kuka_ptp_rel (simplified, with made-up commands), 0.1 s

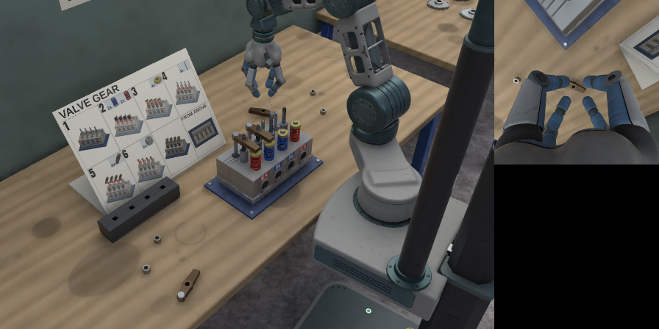R joints 50 -38 20 100 -1 60 -9, 546 -203 139, -1 1 -100, 100 -4 -1, 40, tips 0 -29 157, 29 0 157, 0 30 157, -29 0 158. Torso joints 587. Base. Camera -172 883 996, 43 -61 -67, -82 -58 -1

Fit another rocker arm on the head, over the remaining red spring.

PTP_REL {A1 -0.66, A2 2.46, A3 2.92, A4 -1.88, A5 -0.27, A6 -0.96, A7 5.50}
GRIP(39.2)
